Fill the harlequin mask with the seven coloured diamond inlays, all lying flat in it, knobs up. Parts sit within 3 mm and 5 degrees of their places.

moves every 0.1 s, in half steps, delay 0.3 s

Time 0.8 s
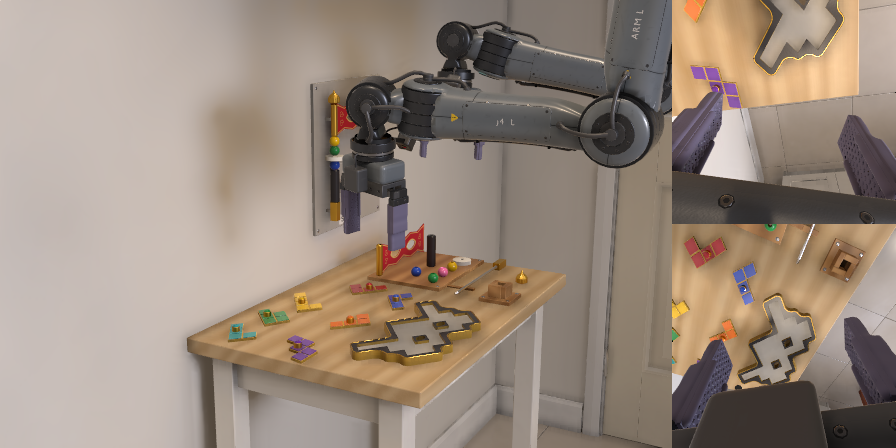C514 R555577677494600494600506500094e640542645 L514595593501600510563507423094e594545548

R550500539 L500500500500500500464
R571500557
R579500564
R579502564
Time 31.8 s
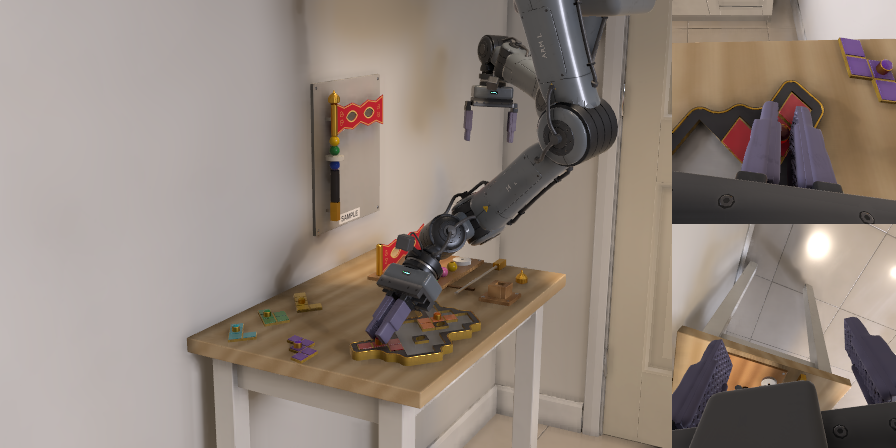C514 R595588798494600494600506500094e618555716 L515640603444565448432500574024e592552593

L500480500
L496472502500502500506
L488466507500506500500e520492496
L466464513500516500500e514494492
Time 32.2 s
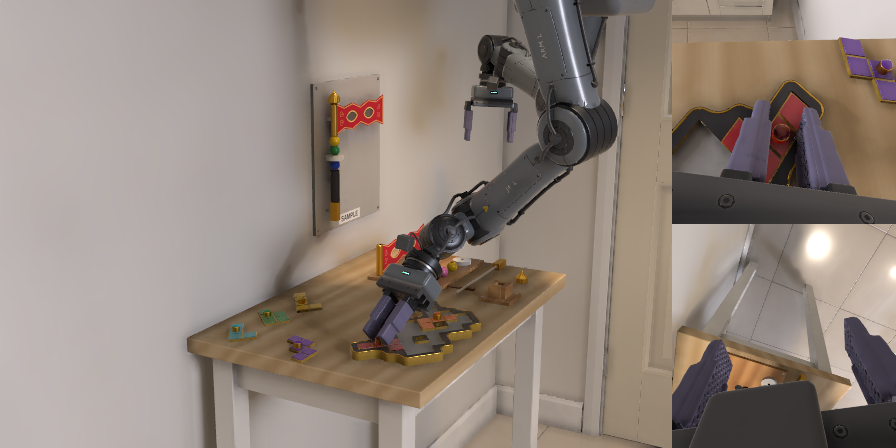C514 R595588798494600494600506500094e618554716 L515638603444565448432500574024e593552592

L446468522498526501500
L432474525499532503500e469504458
L427484530499534503500e457504453
L429492529499534503500
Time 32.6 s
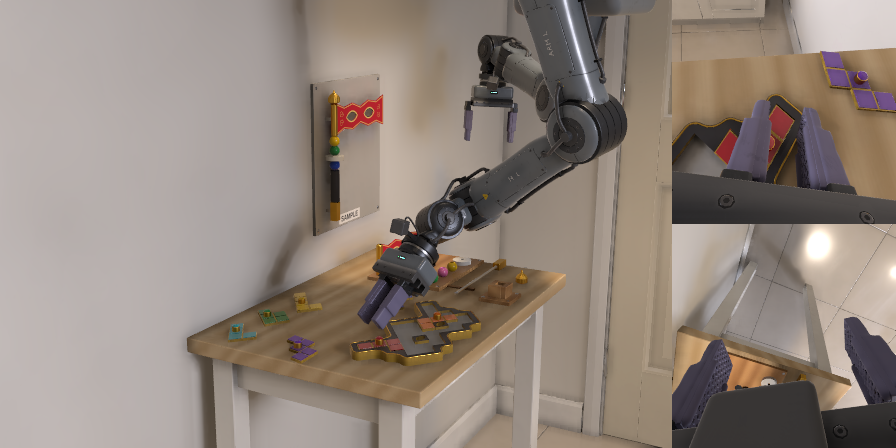C514 R595588798494600494600506500094e618554716 L510631605440565453439500579029e594551589

L430496530501534502500
L430498530500534500500
L432500529500534500500
L432500529501534502500
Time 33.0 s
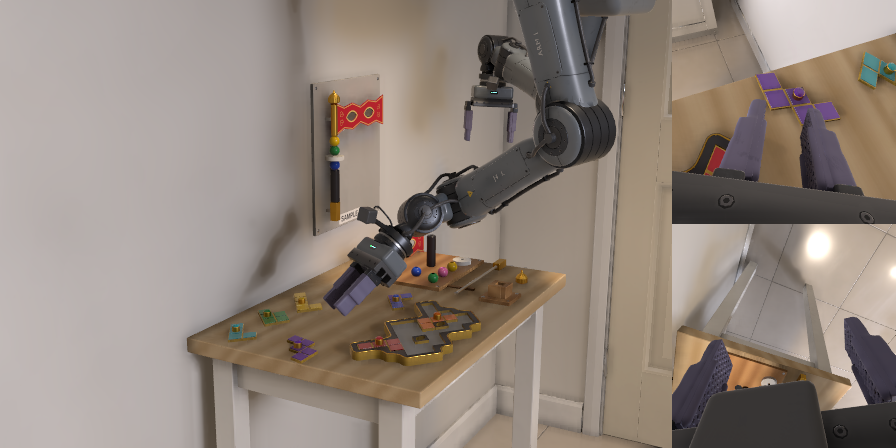C514 R595588798494600494600506500094e618554716 L494628611429563470461500592030e585552580

L432500529501534502500
L431500528501536502500
L429500529501536502500
L432502529500534500500
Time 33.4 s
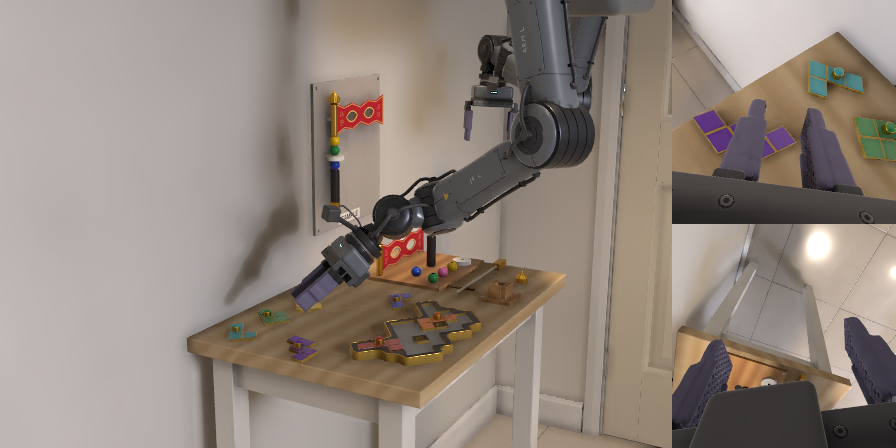C514 R595588798494600494600506500094e618554716 L479628618423563489486500599030e574551572

L433506531501534502500
L439512526501530502500
L450518520500526500500e455496506
L466520516500520500500
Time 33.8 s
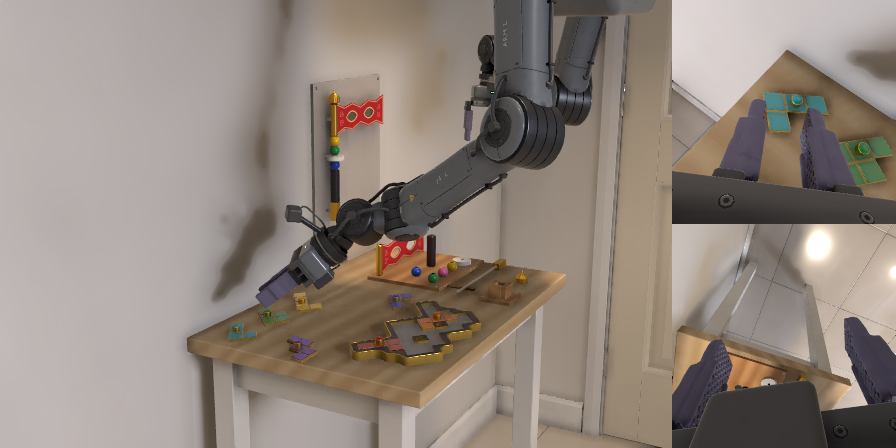C514 R595588798494600494600506500094e618554716 L463628625422562510512500599030e560549567

L478522510500512500500
L488520504500506500500
hold
hold
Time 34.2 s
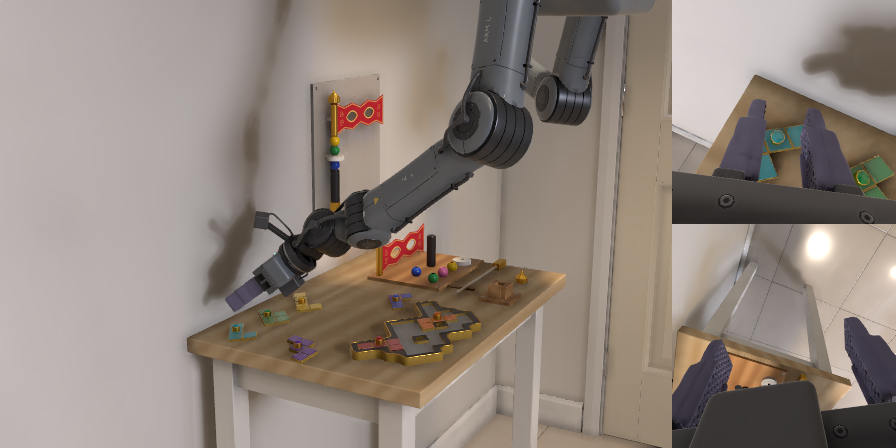C514 R594588798494600494600506500094e618554716 L453632629424561523529500596030e552548569

hold
hold
L500512500
L500526500
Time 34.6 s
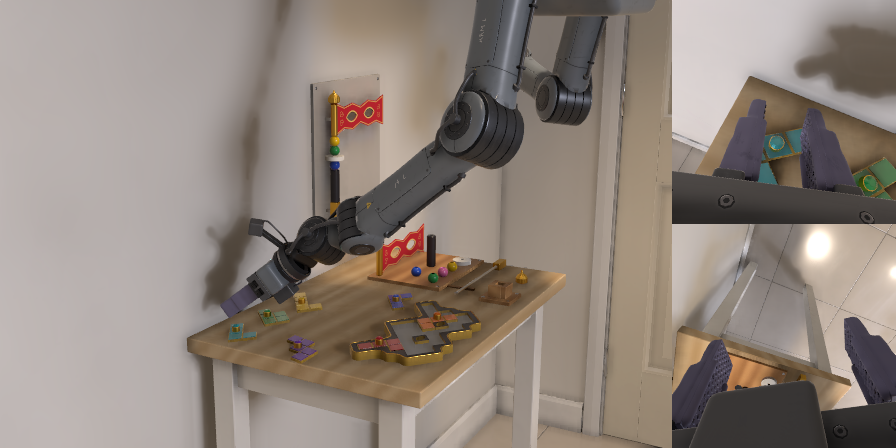C514 R595588798494600494600506500094e618554716 L452634629425561524531500595030e552549570

L501530502
L503526501
L502518499
L499510498
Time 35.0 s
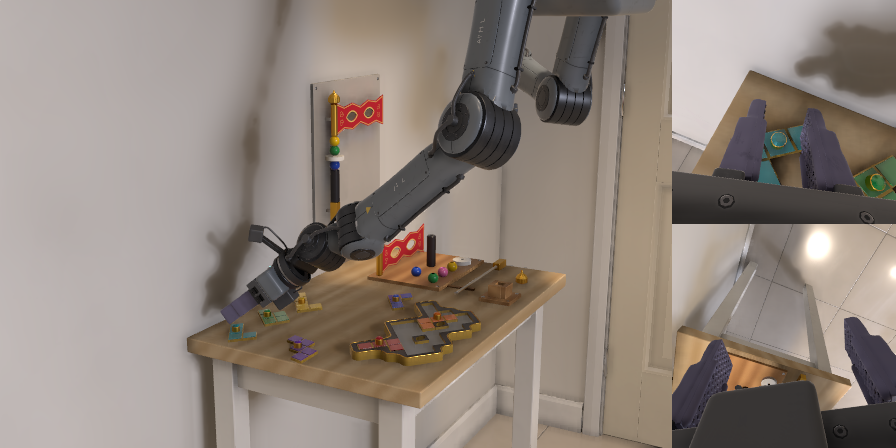C514 R595588798494600494600506500094e618554716 L452639629425561524531500595030e551550573

hold
L500502500
L500502500500500500470
hold
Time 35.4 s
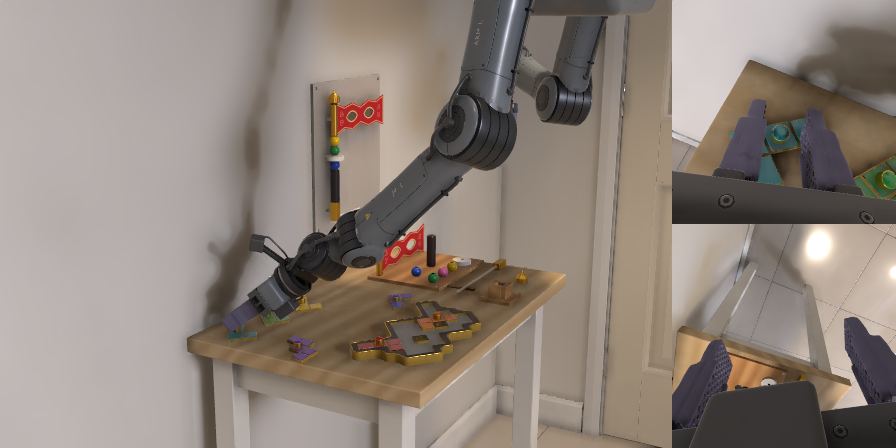C514 R595588798494600494600506500094e618554716 L452641629425561524531500595030e550550575

hold
hold
hold
hold
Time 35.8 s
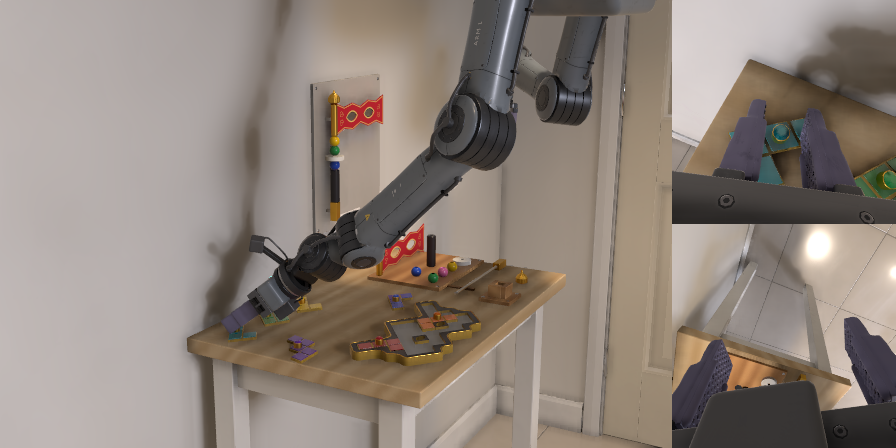C514 R595588798494600494600506500094e618554716 L452642629425561524531500595028e550550575

L500498500
L500490500
L500482500
L500474500
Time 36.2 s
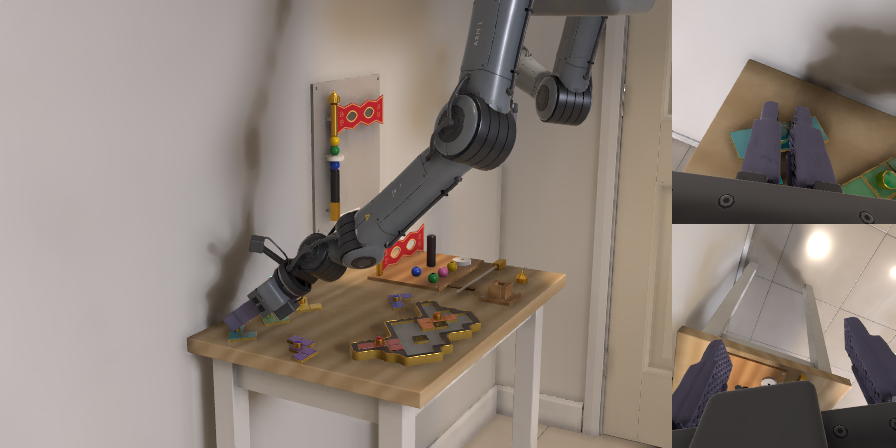C514 R595588798494600494600506500094e618554716 L452641629425561524531500595012e550550575

L500468500
L500474500
L500486500
L500494500
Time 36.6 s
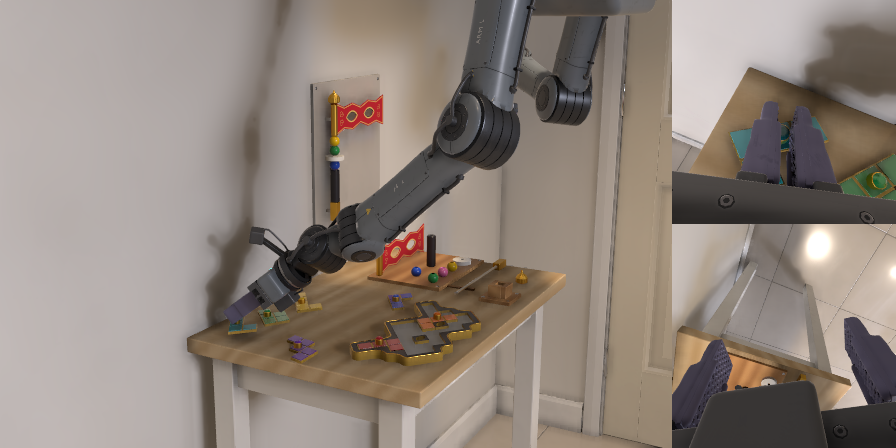C514 R595588798494600494600506500094e618554716 L453636629425561524531500595012e551549571

hold
hold
L513490502
L531478506
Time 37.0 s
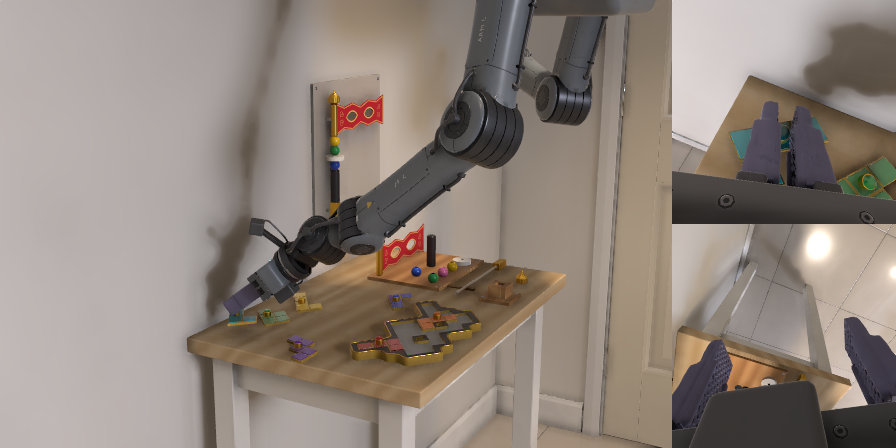C514 R595588798494600494600506500094e618554716 L453634629425561524531500595012e551548570

L560478511500498500500
L585484518e559500482
L597490521500498500500e564502489
L597492521e562500492
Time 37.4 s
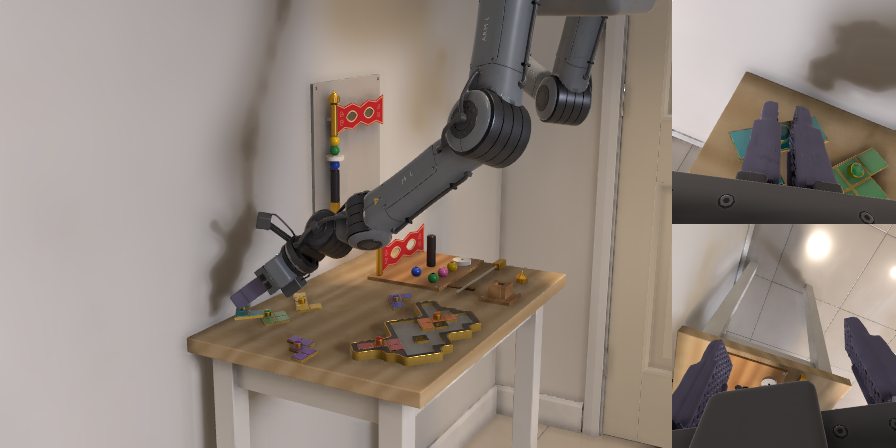C514 R594588798494600494600506500094e618554716 L459630630425561524531500595012e556548566

L594496520501498502500
L594500520501496502500
L594502520
L594500520500498500500
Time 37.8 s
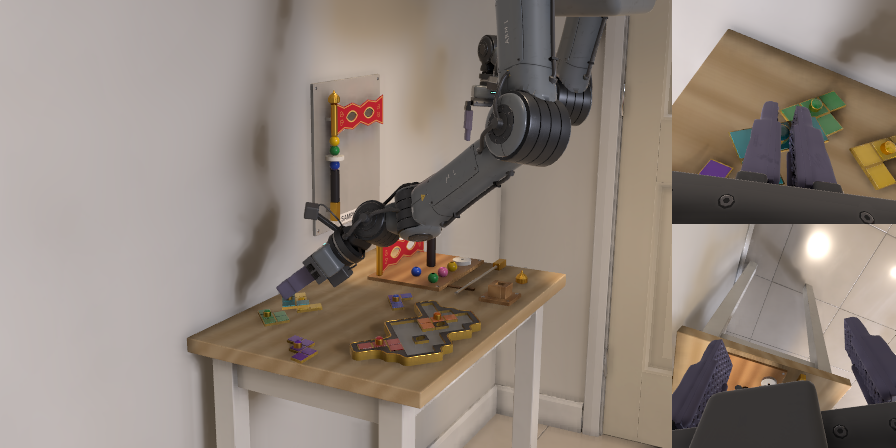C514 R595588798494600494600506500094e618554716 L481629635424561523529500596012e570548564

L594500520500498500500
L594502520500498500500
L594502520500498500500
L594502520500498500500
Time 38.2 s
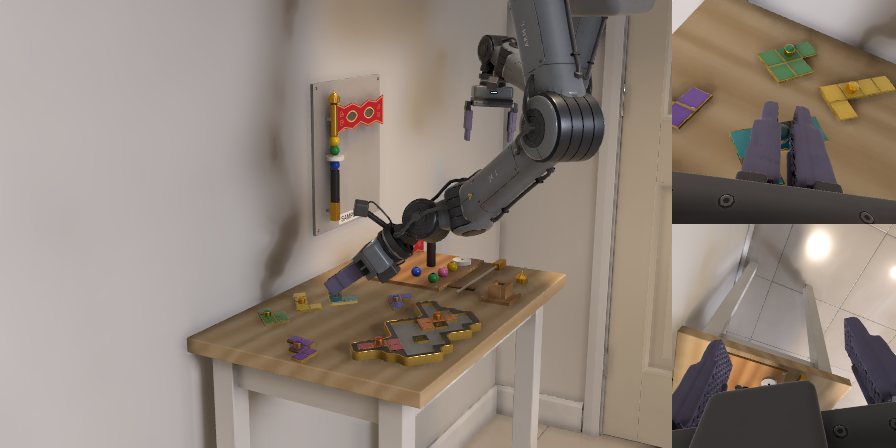C514 R595588798494600494600506500094e618554716 L502629640424561522527500596012e582547566

L596504519500498500500
L594508518500498500500
L585510518500498500500
L572512516500498500500
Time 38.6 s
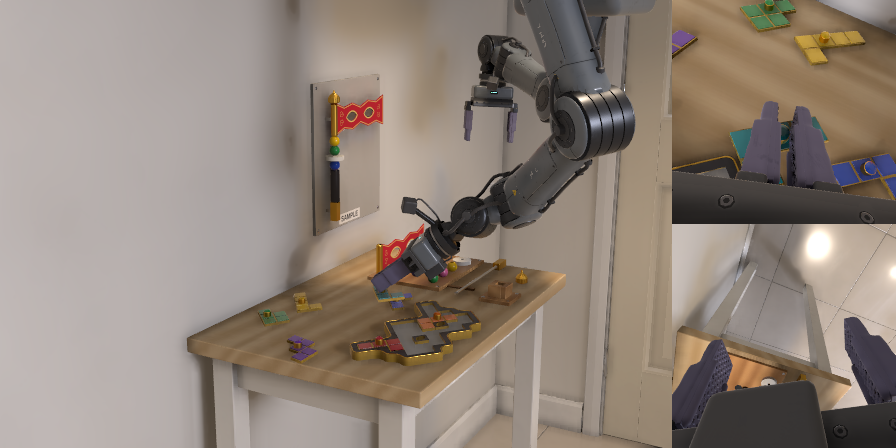C514 R595588798494600494600506500094e618554716 L523629644423561521526500597012e593546570

L551514511500498500500
L531518506
L513522502
L503524501
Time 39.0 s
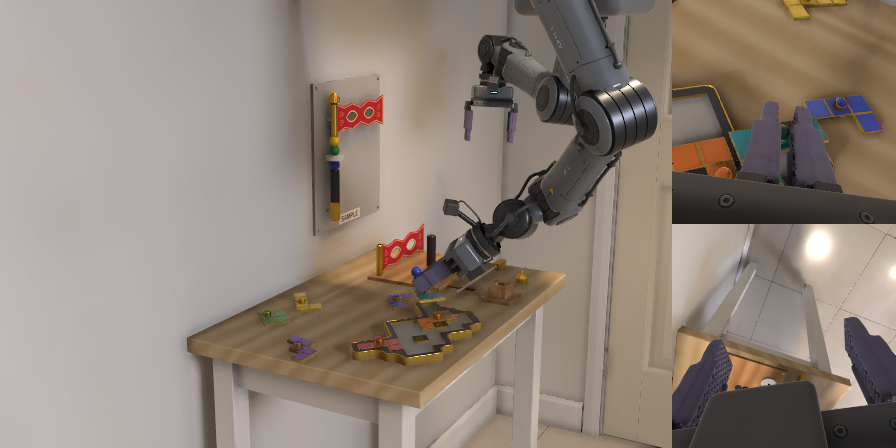C514 R595588798494600494600506500094e618554716 L539632648423561519524500597012e601545576

L499520498
L497512499
L498506501
hold
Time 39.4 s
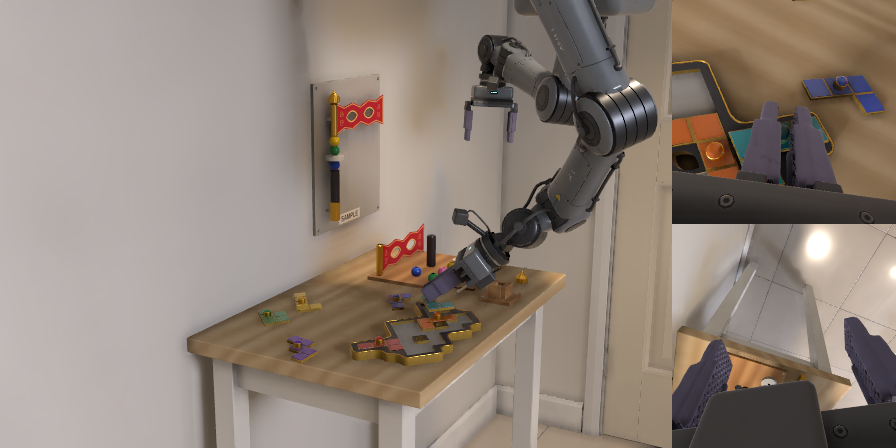C514 R595588798494600494600506500094e618554716 L541637648423561519524500597012e601546579

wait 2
L501500497
L503502496
L502506499500498500500
L500508500
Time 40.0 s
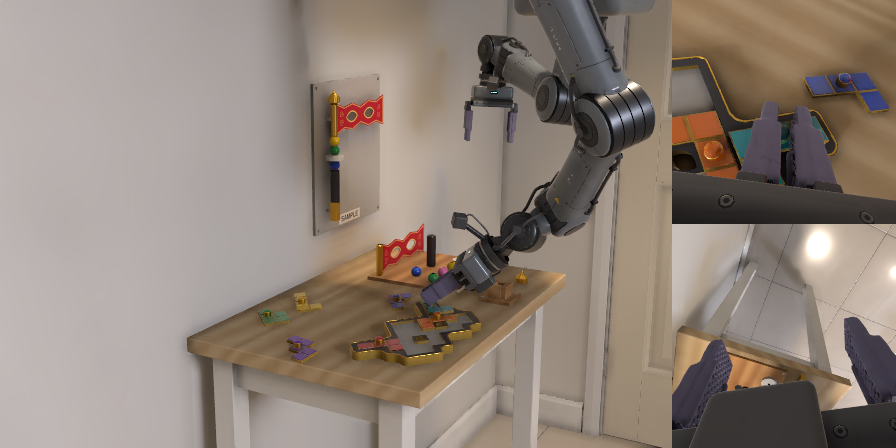C514 R595588798494600494600506500094e618554716 L541637648423561519524500597012e601546579

L498506501
L500508500
hold
hold
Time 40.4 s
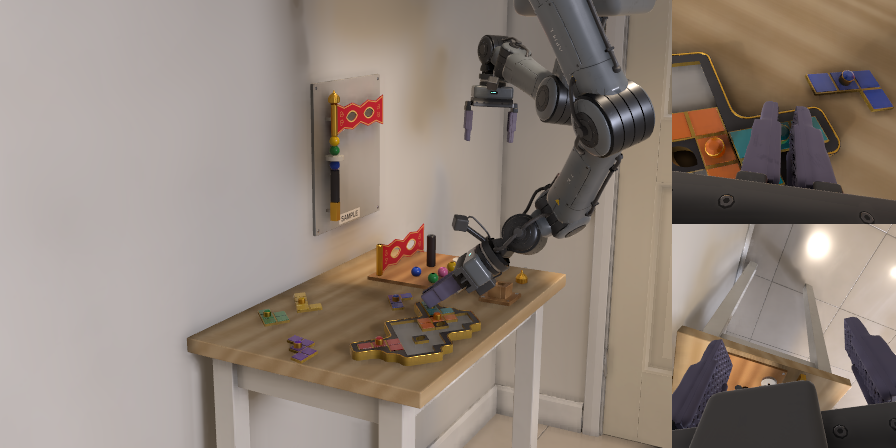C514 R595588798494600494600506500094e618554716 L541639648423561519524500597012e601546580

L500502500500500500512
hold
hold
hold
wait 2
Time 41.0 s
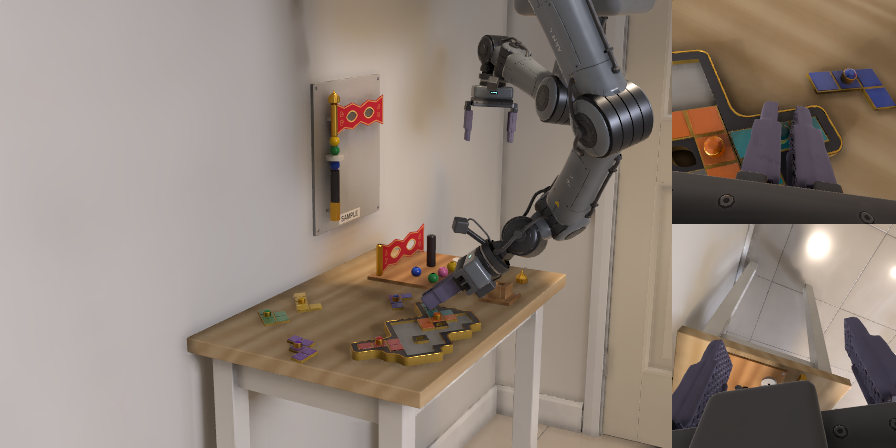C514 R595588798494600494600506500094e618554716 L541639647423561519524500597012e601547581

L500498500
L501486502
L498474501500502500506
L488468504500506500500
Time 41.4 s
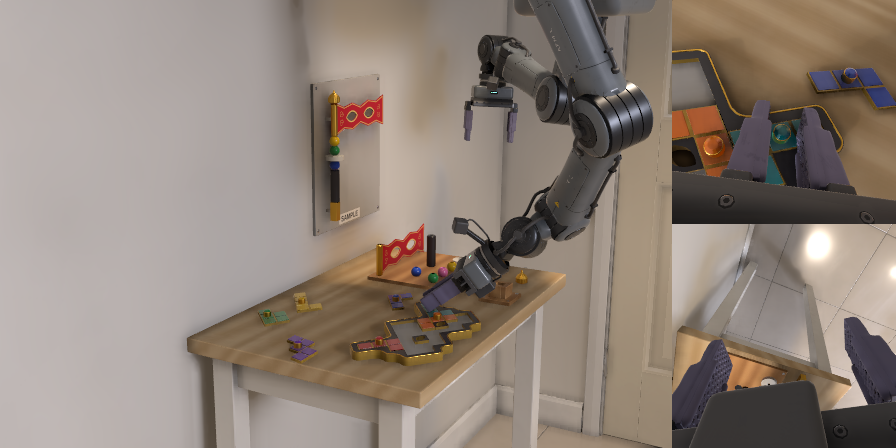C514 R595588798494600494600506500094e618555716 L541640647423561519524500597024e601547581

L472466508500510500500e490494469
L444468518500518500500
L421472526500526500500
L410478530500528500500
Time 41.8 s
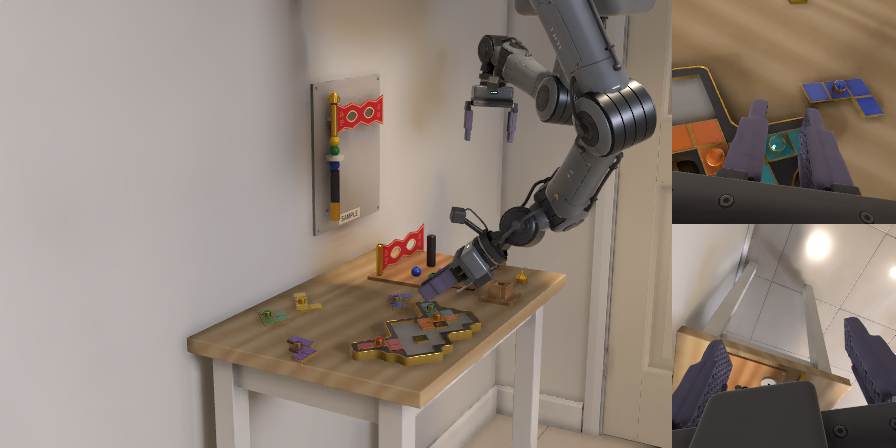C514 R595588798494600494600506500094e618555716 L538633649424561522528500596030e600545575

L411486529500530500500
L414494530500530500500
L411498529500530500500
L412500531499530498500
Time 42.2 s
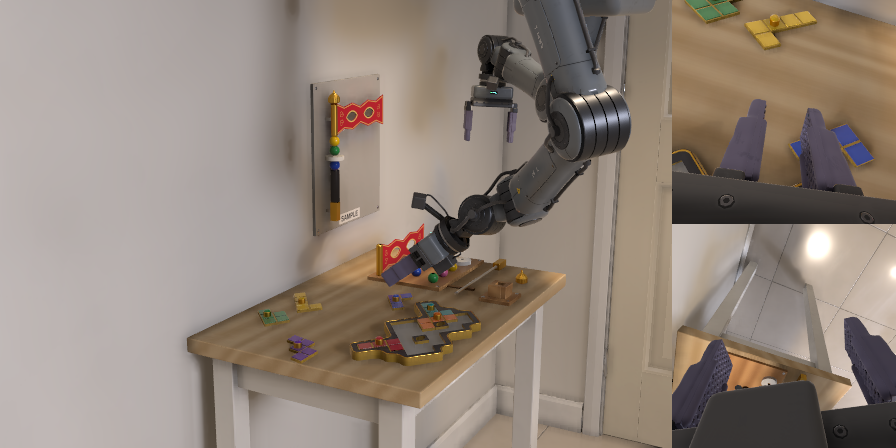C514 R595588798494600494600506500094e618555716 L520628655430561537547500588030e585547567

L413500528499530498500
L413506528500530500500e415496502
L416512529502530499500e421498513
L429514524501526497500
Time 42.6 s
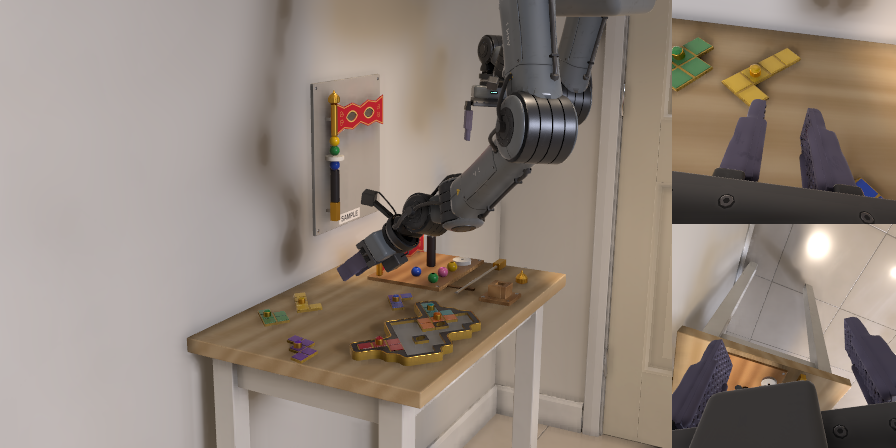C514 R595588798494600494600506500094e618555716 L500628661440562551566501575030e565547563

L444516518499520498500
L465522512500512500500
L481524508500508500500
L493516504
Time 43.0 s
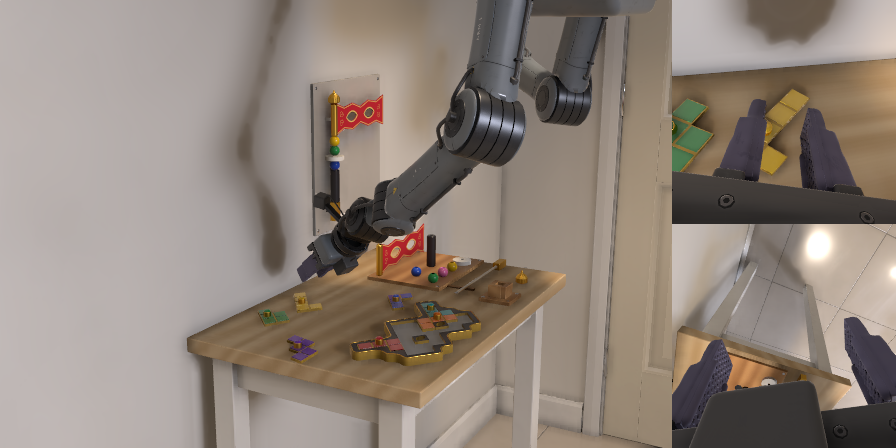C514 R594588798494600494600506500094e618555716 L484631666452562562579500561030e549547567

hold
hold
hold
L500512500
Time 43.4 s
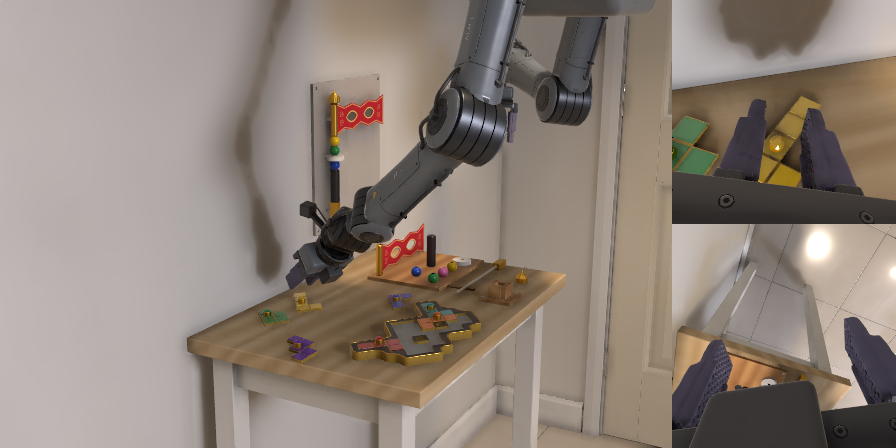C514 R595588798494600494600506500094e618555716 L481634667454562564581500559030e546547570

L502524499
L503528501
L503526501
L500520500
L500512500
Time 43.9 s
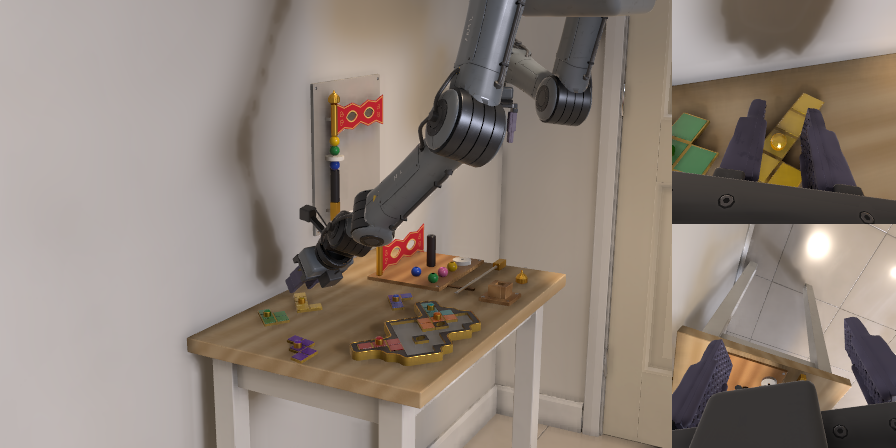C514 R595588798494600494600506500094e618555716 L481638667454562564581500559030e546548573

hold
hold
L500500500500500500470
hold
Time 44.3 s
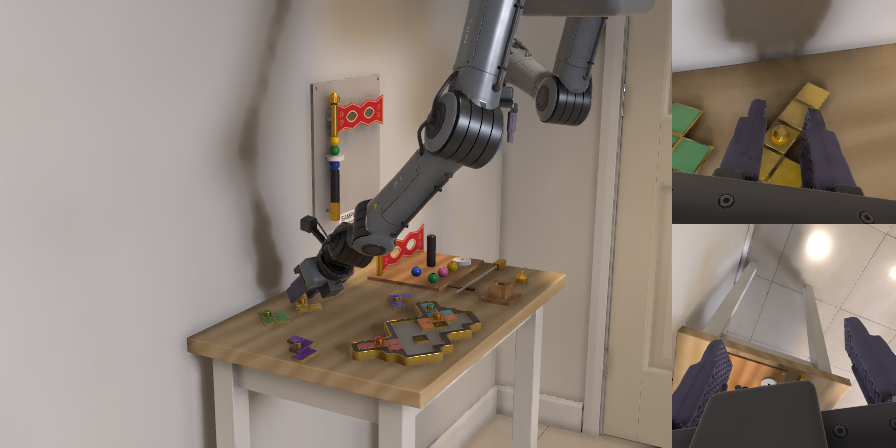C514 R595588798494600494600506500094e618555716 L482642667454562564581500559030e546549575

hold
hold
hold
hold
L500498500
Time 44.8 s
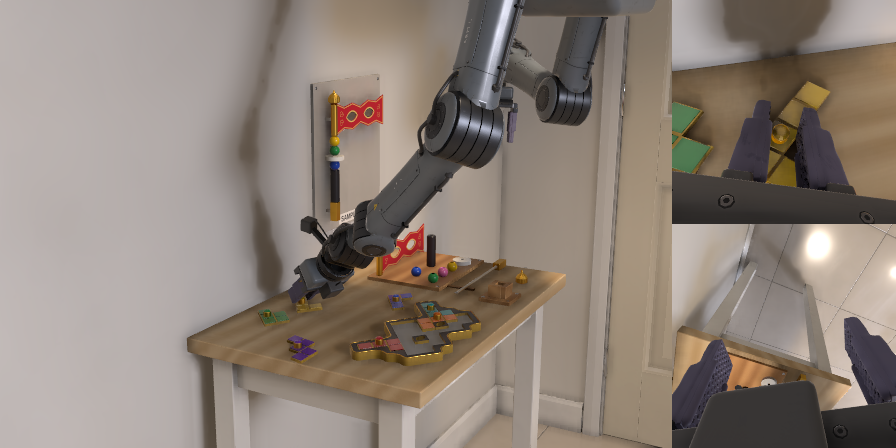C514 R595588798494600494600506500094e618555716 L482642667454562564581500559013e546549575

L500492500
L499482498
L499472498
L500468500
L500476500
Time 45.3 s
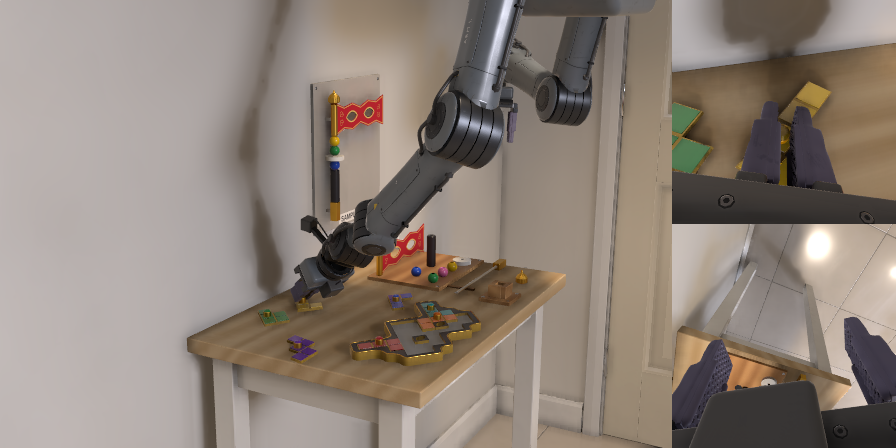C514 R595588798494600494600506500094e618555716 L482640667454562564581500559012e546549573

L500486500
L500494500
hold
hold
